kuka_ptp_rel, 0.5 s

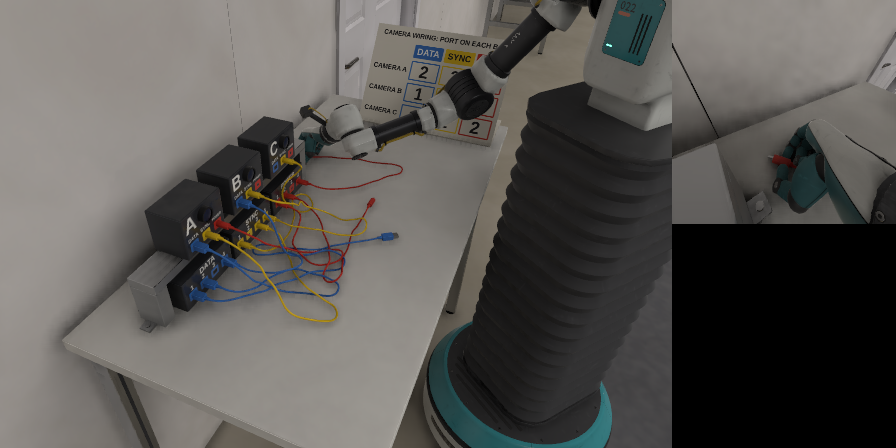R joints 15 25 56 -22 -54 121, 476 -578 -4, 50 -11 -86, -22 -97 0, 2, tips 18 34 106, 18 58 107, 6 43 70, -10 40 62, -21 39 56. Torso joints 452. Base. Camera 948 548 722, -37 -70 -62, -89 46 1

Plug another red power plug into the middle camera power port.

PTP_REL {A1 -0.57, A2 0.38, A3 2.19, A4 0.88, A5 -1.55, A6 -0.75}
GRIP(0.0)
SET_thumb({thumb_x 0.9, thumb_y 1.5, thumb_z -0.1})
SET_index({index_x 1.0, index_y -2.0, index_z -0.1})
SET_middle({middle_x 0.1, middle_y 1.0, middle_z -3.5})
SET_ring({ring_x 0.2, ring_y 1.7, ring_z -2.4})
SET_little({little_x -1.3, little_y 2.0, little_z -2.8})
